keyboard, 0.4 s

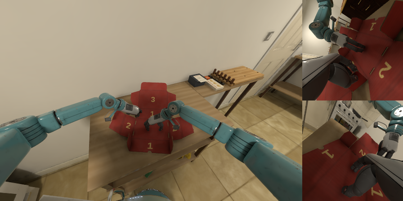R 20 566 335, 0 100 0, -100 0 8, 58, tips 15 12 124, 21 85 126, 5 85 125. L -103 520 418, 4 90 43, -100 0 8, 0, tips 16 -42 122, 27 -54 124, 4 -55 124. Base. Camera 583, 0 69 72, 100 0 0

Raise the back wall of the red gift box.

R> x14 thumb 0 -2 0 index 0 -1 -1 middle 0 -1 -1 L> a2 f18 s25 thumb 1 -1 -1 index -1 1 -1
